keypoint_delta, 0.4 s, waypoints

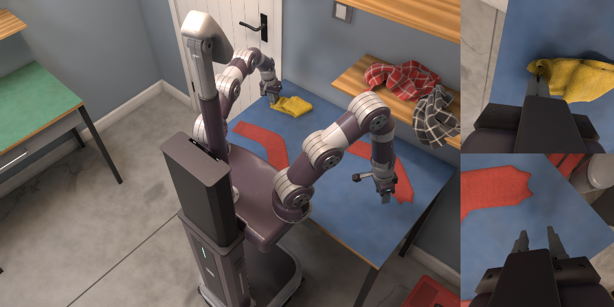R 451 1224 795, 20 98 2, 11 0 -99, 40. L 97 1291 1417, 15 99 0, 83 -12 -54, 5. Base. Camera 2066, -7 76 65, 100 9 0

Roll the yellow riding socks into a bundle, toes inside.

R500500500 L505491493496501508504499503 B500500500
